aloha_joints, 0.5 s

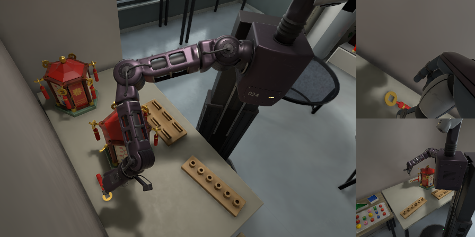R joints 52 72 -81 97 36 -73 96, 431 -450 157, -13 -5 -99, 55 -84 -2, 32, tips 13 8 105, 13 70 106, 5 37 62, -8 34 55, -18 33 50. Torso joints 796. Base. Camera 668 -293 910, -62 2 -78, -12 99 12
[0.914, 1.255, -1.413, 1.691, 0.633, -1.273, 1.674, 0.40, 0.013, 0.008, 0.105, 0.013, 0.070, 0.106, 0.005, 0.037, 0.062, -0.008, 0.034, 0.055, -0.018, 0.033, 0.050, 0.796, 0.000, 0.000, 0.000]

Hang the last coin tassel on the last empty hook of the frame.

[0.872, 0.897, -1.526, 1.019, 0.659, -1.270, 1.503, 0.41, 0.013, 0.008, 0.105, 0.013, 0.070, 0.106, 0.005, 0.037, 0.062, -0.009, 0.035, 0.055, -0.018, 0.033, 0.049, 0.796, 0.000, 0.000, 0.000]
